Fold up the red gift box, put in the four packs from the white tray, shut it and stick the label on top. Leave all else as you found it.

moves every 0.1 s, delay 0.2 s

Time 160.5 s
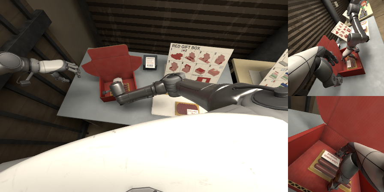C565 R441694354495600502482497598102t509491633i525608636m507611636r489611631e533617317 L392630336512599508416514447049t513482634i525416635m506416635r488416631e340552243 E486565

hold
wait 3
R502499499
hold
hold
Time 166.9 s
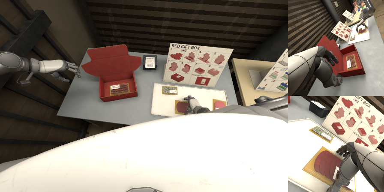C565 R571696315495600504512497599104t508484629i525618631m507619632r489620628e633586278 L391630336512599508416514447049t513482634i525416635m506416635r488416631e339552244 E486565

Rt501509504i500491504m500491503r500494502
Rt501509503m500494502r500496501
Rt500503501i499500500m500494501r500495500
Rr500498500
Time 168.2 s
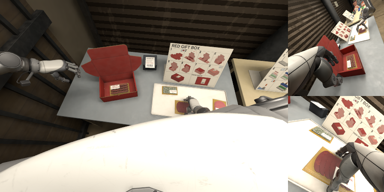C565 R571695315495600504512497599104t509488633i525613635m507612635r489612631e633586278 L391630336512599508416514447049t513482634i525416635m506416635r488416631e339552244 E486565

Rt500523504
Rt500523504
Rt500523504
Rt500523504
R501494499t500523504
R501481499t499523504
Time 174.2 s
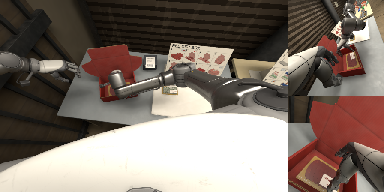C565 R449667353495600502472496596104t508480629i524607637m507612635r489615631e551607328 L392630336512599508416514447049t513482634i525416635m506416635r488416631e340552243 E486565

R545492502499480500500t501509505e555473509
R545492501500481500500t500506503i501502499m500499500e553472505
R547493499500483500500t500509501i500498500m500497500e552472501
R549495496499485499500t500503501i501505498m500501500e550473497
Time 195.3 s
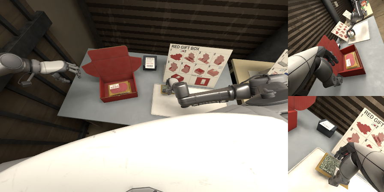C565 R535682350494600503505498600070t511507634i525593636m507593635r489593631e614596304 L391631336512599508416514447049t513482634i525416635m506416635r488416631e339553244 E486565

R450478504500497500500t500522498e465512525
R449482505500497500500t500522498e461513524
R447484504500496500500t500522498e458512524
R447485504500496500500t500522498e456511523
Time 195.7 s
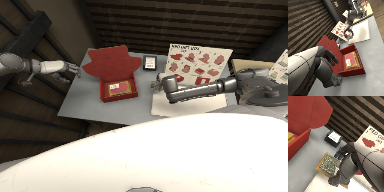C565 R514671351494600502500498600070t511507634i525593636m507593635r489593631e600601313 L392631336512599507416514447049t513482634i525416635m506416635r488416631e339553243 E486565

R448487504500497500500t500522498e454510521
R448490503500496500500t500522498e453508518
R448493502500496500500t500522498e452507515
R448496500500496500500t500522498e452507513
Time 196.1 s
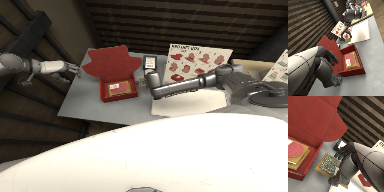C565 R491666353495600502495498600070t511507634i525593636m507593635r489593631e581605322 L392631336512599508416514447049t513482634i525416635m506416635r488416631e340553243 E486565

R448501498501495501500t500522498e452507509
R448505497501495501500t500522498e452506506
R448508496500495501500t500522498e451505503
R448510495500494501500t500522498e451504500
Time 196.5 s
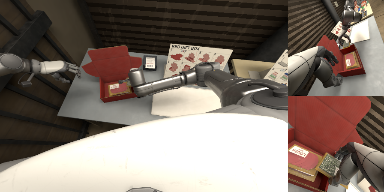C565 R469666353495600502489498599070t511507634i525593636m507593635r489593631e561608326 L392631336512599508416514447049t513482634i525416635m506416635r488416631e340553243 E486565

R453514496501495501500t500522498e455504497
R463519498501496501500t500522498
R475525501t500522498
R487531503t500522498
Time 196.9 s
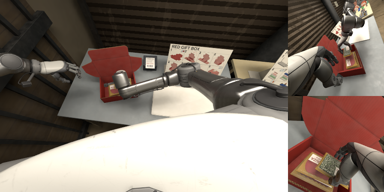C565 R447671352495600501481498598070t511507634i525593636m507593635r489593631e542610325 L392632336512599508416514447049t513482634i525416635m506416635r488416631e340553243 E486565

R496530502t499522499
R501522501t499522499e493505494
R502513500t500511500i500494500m500497500r500498500
Rt500500499i500501500m500500501r500500501
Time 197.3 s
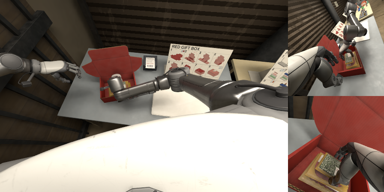C565 R441683353495600501480498598070t511507634i525593636m507593635r489593631e536613321 L392631336512599508416514447049t513482634i525416635m506416635r488416631e340553243 E486565

R502501499500500500500t500500499m500501500r500501500
Rt500499500i500501500
Ri500501500m500501500r500501499
Ri500501500m500502500r500502500
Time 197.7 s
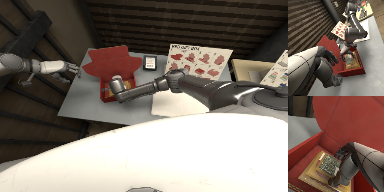C565 R441686353494600502480497598073t511505633i525595636m507595635r489594631e536614321 L392631336512599508416514447049t513482634i525416635m506416635r488416631e340553243 E486565

Rt499496500i500504500m500505500r500505500
Rt499494500i500506500m500506500r500507500
Rt499494500
Rt500498500i500502500
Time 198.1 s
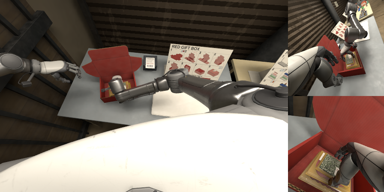C565 R442686353495600501480498598079t511503634i525598636m507598635r489598631e536614321 L392631336512599508416514447049t513482634i525416635m506416635r488416631e340553243 E486565

Rt500501500
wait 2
R502478498t500501500
R503459497t500502500i500499500m499499500r500499500
R508457497500497500500t500501500e514485516
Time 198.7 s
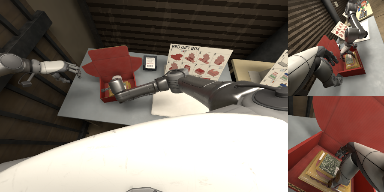C565 R442685353495600501480498598085t510500634i525601636m507601635r489602631e537613321 L392631336512599508416514447049t513482634i525416635m506416635r488416631e340553243 E486565

R515467497501493500500t500502500r500498500e522484517
R526479497501487501500t500503500r500498500
R535490497501484501500t500509501i499496501m500498500r500496500
R540496498501482501500t500502500i500498500m500497500
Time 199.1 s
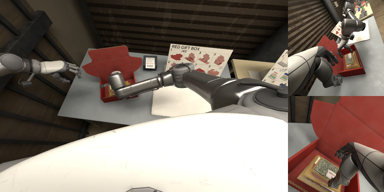C565 R446669352494600502473496596082t511502634i525600636m506601635r489600631e548608328 L392632336512599508416514447049t513482634i525416635m506416635r488416631e340553243 E486565

R540498498501481501500t500502500m500499500r500497500e550481508
R540499498501481500500t500507500i500497500m500498500e548477507
R540498499502481501500t500501500i500500499m500497500r500497500e547476504
R540498499502480501500t500501500i500497500m500495500
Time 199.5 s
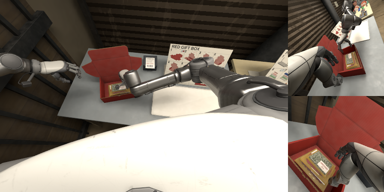C565 R461668351492600503449494586075t511507634i525598636m506598635r489597631e569601330 L392631336512599508416514447049t513482634i525416635m506416635r488416631e340553243 E486565

R541499499501480501500t500500499i500496500m500495500r500496500
R541499499501481501500t500501500i500499500m501500500
R541498498501481501500t500507500i500496500m500499500r500496500
R540498499501481501500t500502500i500498500m500497500
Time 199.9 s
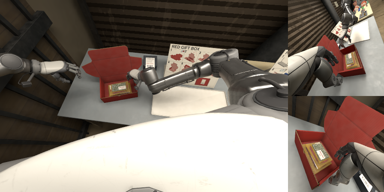C565 R478667351490599503427491568067t512510634i525594636m506593635r489593631e588591329 L392632336512599508416514447049t513482634i525416635m506416635r488416631e340553243 E486565

R540498499501481501500t500503500i500495500m500495500r500497500
R540499499501481501500i500496500m500495500
R540499499501481501500t500505500i500498500m500499500r500497500
R541499499501481501500t500500499i500499500m500499500r500499500
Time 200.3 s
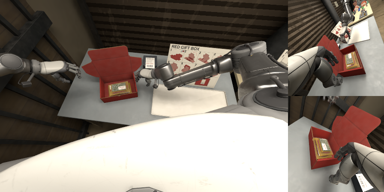C565 R494667351489599503411489545060t513514634i525590636m506590636r489589631e602579327 L392632336512599508416514447049t513482634i525416635m506416635r488416631e339553243 E486565

R540498499501481501500t500502500i500496500m500496500r500496500
R540498499501481501500t500502500i500498500m500499500
R537498500501482500500t501510499i500495499m500497499
R524499500501489500500t500501500i500498500m500497500
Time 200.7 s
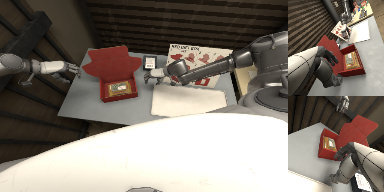C565 R511666350486599502403486518054t513516634i525586636m506587636r489586631e610568325 L392632336512599508416514447049t513482634i525416635m506416635r488416631e339553243 E486565

Rt500504500i500496500m500497500
Rt499496500i500500501m500499500
R500499499t500497500
Ri500501500
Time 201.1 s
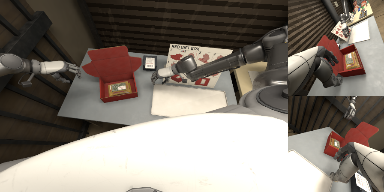C565 R519666350486599501401486505046t514521634i525583635m506584635r489584631e611564325 L392632336512599508416514447049t513482634i525416635m506416635r488416631e339553243 E486565

Rt499496501i500504500m500502500
Rt498488502i500510501m500509501r500505501
Rt497482501i500521501m500519501r500512501
Rt497481499i500521499m500523500r500518501
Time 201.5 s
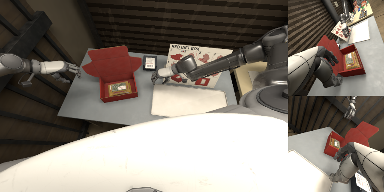C565 R519666350486599501401486505054t513515634i525586636m506585635r489584631e611564325 L392632336512599508416514447049t513482634i525416635m506416635r488416631e339553243 E486565

Rt498485498m500519499r500519500
Rt499490498i500508498m500510499r500513499
Ri500504499r500510499
hold
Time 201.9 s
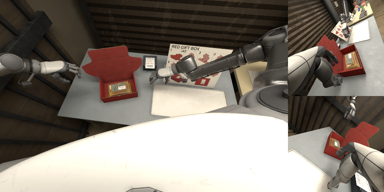C565 R519666350486599501401486505101t509493634i525609636m506611636r489606632e611564325 L392632336512599508416514447049t513482634i525416635m506416635r488416631e339553243 E486565

R498498500500498500500r500502500 L501499500501501500500t500502500i500498500m500498500r500498500
R489489506504493500500 L502501504503507501500t499506500i500495500m500494500r500495500
R479480512507488501500 L504504509506514503500t499509500i500492500m500491500r500491500
R473475515508486501500 L504505512507518503500t498510500i500490500m500490500r500490500
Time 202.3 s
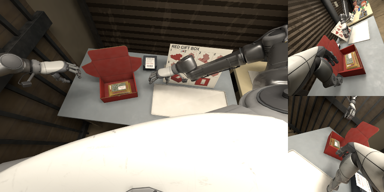C565 R518666351486599501401486502104t509490633i525612635m506612635r489613632e609562327 L392631336512599508415514449052t513483634i525415635m506415635r488415631e339554244 E486565

R472474515509485500500t500501500 L504505512508518503500t498511500i500489500m500490500r500489500
R474474515509485500500e475484520 L504504511508518503500t498511500i500489500m500490500r500490500
R474474514509485501500e477485517 L505504511508518503500t498511500i500490500m500489500r500490500
R474474514509485501500 L505503511508518503500t498510500i500490500m500489500r500490500
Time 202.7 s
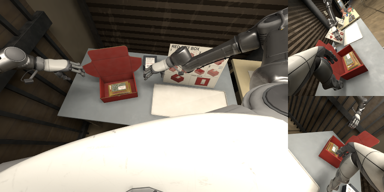C565 R507655358484598511403486480104t509491633i525612635m506612635r489613632e600554335 L393634341511598516405515474078t511496634i525402636m506402635r488401632e342561250 E486565

R474474514508485501500 L505504511508517503500t499508499i500493499m500491500r500491500
R474475515508485501500 L504504513507517503500i500496499
R475477516508485501500 L504505514507516503500e512509526
R478484519508487501500 L504505517506515503500t500501500
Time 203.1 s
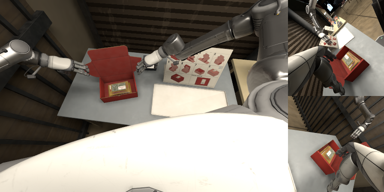C565 R495644365479596519410489457104t509491633i525612635m506613635r489612632e590547342 L395636347512596525401512501102t509508633i525390635m507389635r488389632e346566258 E486565

R483491521507489500500 L503505520506513503500
R487499523505491500500 L502505524505510503500
R488503523504493501500 L503506525504508502500
R485507516503496501500 L509507521503505501500
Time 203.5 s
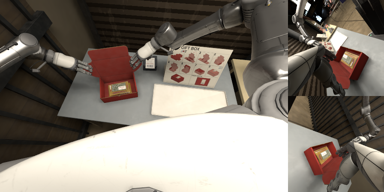C565 R486639373474593525420494440104t509491633i525612635m506613635r489613632e580545346 L396639355514594530403507523104t509510633i525389635m507388635r488388632e351570268 E486565

R481509508 L516508515502502501500
R477510500502501500500 L522509509
R477509495502504500500t500501501i500498501m500498500r500499500 L524509504501497501500t500499501i500501501m500501500r500501500
R484505492501509500500 L518506499501490501500e500503499
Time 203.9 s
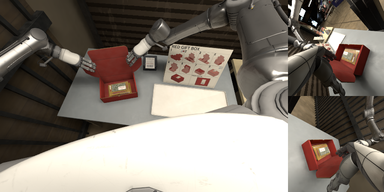C565 R479643380472592526423495436104t509491633i525612635m506613635r489612632e572550348 L400642364515593532405505530104t509510633i525389635m507388635r488388632e357574275 E486565

R492502491500515500500t501503501i500496501 L512503495501485500500t501497500i500504500m500502500e493499490
R497500491501517501500i500498500r500497500 L508500492502483500500t500498501i500501500m500501500r500503500
R499499490501516501500t500507501m500498500r500494500 L506500491502484500500t500492503i500502501m500502501r500506500
R499499490501515501500t500515502i500496501m500495500 L506500491502485499500t500482504i499508502m500505500
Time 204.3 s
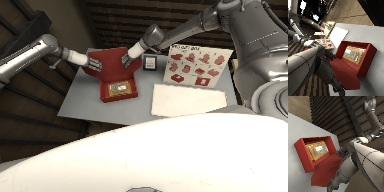C565 R473645377477592531414496449102t509492633i525608636m506611635r489611632e571551348 L407645364509593535401504515104t509510632i525392636m507390635r489389632e354573271 E486565

R499500491501515501500t501522502i499491502m500493500r499495500 L506500492503485499500t500478504i499512503m500507501
R498500490501514501500t500521502i499490503 L507500492503485500500t499489502i500505501m500503500r499504500
R496500490501514501500t500514500i500494500m500496500r499495500 L508500492503486500500t499492501i500502500m500502500r499505500
R494500491501514501500t499510499i500497499m500497500r499495500 L510501493503486500500t499493500
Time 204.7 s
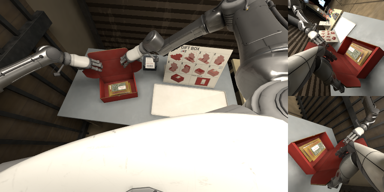C565 R472645374484592537405496469083t511504635i524602637m506605635r490607631e573549348 L408645361500592539400503492084t510498636i524400638m506396636r489392631e350572265 E486565

R493500492502513501500t499509499i500497499m500496500r499495500 L510501494503487500500t499492501i500502500m500502500
R492500492502511500500t499511499i500494499m500494500r499493500 L511500495503488500500t499492500i500503500m500502500r499502500
R491500492501510500500t500513498i500492499m500492500r499492501 L512500496503490501500t499492500i500503500m500502500
R491500493501508500500t500514498i500491499m500492500r499491501 L512501497503492501500t499491499i500503500m500502500
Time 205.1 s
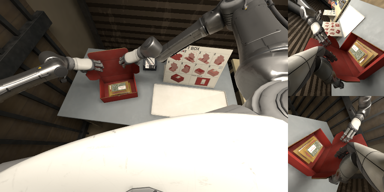C565 R470645371491591541401495488068t512513635i524596637m506600635r490602631e570549349 L412645359492591541404504474077t511493637i524402638m506397636r489397631e350577260 E486565

R491499494502506500500t500516497i500491499m500490499r499491500 L512500498503493501500t498492499i500503500m500503500r500501500
R491499494502503501500t501516497i500490498m500489499r499490500 L511500498503495501500t498492499i500504500m500504500r500502500
R490499495502501501500t500512498i500492499m500490500r500490500 L511500499503498502500t498491498i500505499m500504499r500503500
R491498495502499500500t498489501i501503500m500499501r500497500 L510500500503501502500t499489498i500506499m500505500r500503500
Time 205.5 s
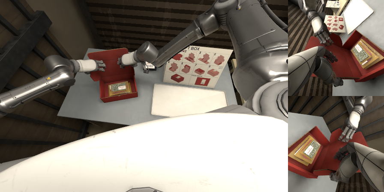C565 R467645368495590543400496498045t514524633i524583636m506588635r489590631e566550350 L416645358487589543407504463066t512485636i524406638m506400636r489399631e353586256 E486565

R491498496501497500500i501504501m500500501r500498500 L510499500502503502500t499491498i500504499m500504500r500504500
R495497497501495500500t498488500m500501500 L506497500502504501500t499488497i500507498m500508499r500507500
R500494498501494500500t499495500i500502500m500501500r500501500 L502494499502505501500t499492498i500504499m500505500r500507500
R509487498500495500500t500497500i500503500m500503500r500503500 L495487496500505500500t499507499i501499499m500506500r500508500
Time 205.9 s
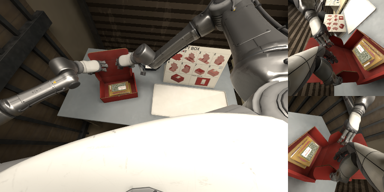C565 R463645367494589545400495496053t513514634i525583635m506583635r489584631e563551350 L420645359486587547406503465054t513480635i524413637m506406635r489403631e354588257 E486565

R516481498499496500500i500504500m500504500r500504500 L489480492498504500500t498510500r500506500
R520478498499497500500t500499500i500505500m500505500r500505500 L484477490497503499500t498513499i500495500m500499500r500500501
R519480497498498500500 L484479491498503499500t499509499i500496500r500498500
R512487499499499500500t500501500 L490487495t499504500
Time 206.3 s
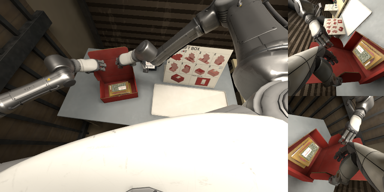C565 R467639367491589544401496489061t512509634i525587635m506587635r488587631e569544349 L417640357489588547404503471057t513486634i525414635m506413635r489413631e349578256 E486565

R505495500t500503500 L496495498499500500500t500498500
hold
hold
Rt500501500
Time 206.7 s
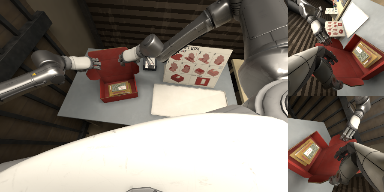C565 R471635367490590543401495488063t512510634i525589635m506589635r488590631e572541349 L413635355490588546404504473064t512490634i525410635m506410635r489410631e346573255 E486565

hold
R502499498
R502499498
hold
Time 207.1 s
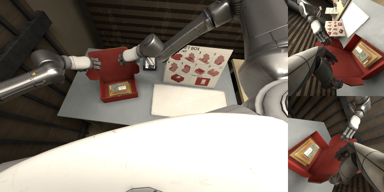C565 R471635367491590543401495488062t512512634i525589635m506589635r488590631e572541348 L413635355490588546404504473062t512489633i525410635m506410635r489410631e347573255 E486565

hold
R523492495e519492494 L509490500499493497500t500497501i500502500m500502500r500502500
R543486491499501501500i500501500m500501500e538485487 L517480500498485495500t501494501i500505500m500505500r500505500
R545485492497504503500e545492483 L522475499498482494500t501491500i500509500m500508500r500508500
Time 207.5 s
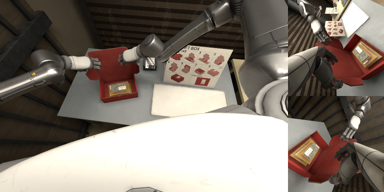C565 R474634366491590543401496488061t512512634i525589635m506590635r488590631e576540347 L414634355490589545405505469061t512488634i525411635m506411635r489411631e348574255 E486565

R535488495495507504500t500499500i500501500m500501500r500501500 L523475499498481494500t502490500i500510500m500510500r500510500
R522493501493511506500m500501500 L520477500498481493500t500499500i500501500m500501500r500505500
R512494506492514508500t500498500i500502500m500502500r500502500 L518477501498481493500t500491498i499505499m500502499r500505500
R509496507491516508500t500499500 L517477501498482494500t500499500i500503500m500503500r500501500
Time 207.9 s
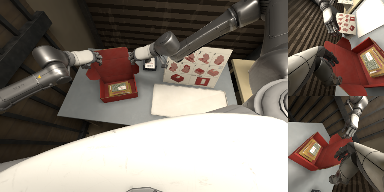C565 R488629365489592539401489498063t512511634i525590635m506591635r488591631e591538341 L422624356487592538418512444043t514479634i525420635m506420635r489421631e350584256 E486565

R509496506491516508500t500498500r500502500 L518476500498482494500t500497500i500504500r500502500
R509495505492515509500t500499500m500501500 L519476499498481494500t499502501i500499501m500501501
R509495504492515509500t500498500i500501500m500501500r500502500 L520476500498481494500t501490498i500505499m500502499
R510495505491516509500m500501500r500501500 L519478501498482494500t500500501i500501500m500501500
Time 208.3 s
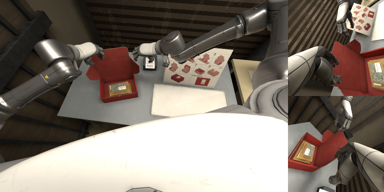C565 R492628367485595529405478523066t512510634i525592635m506592635r488593631e600545336 L430614355487594531438517424037t514476634i525423635m506422635r489423631e358592262 E486565

R509496505492515508500i500501500m500501500 L516481503498482494500t500497500i500502500m500502500
R507497504494512507500 L512486507498482493500t500491498i500506499m500504499
R504497502496508505500 L508490510498482493500t500501500i500499500m500501500e521505523
L504495513498481494500
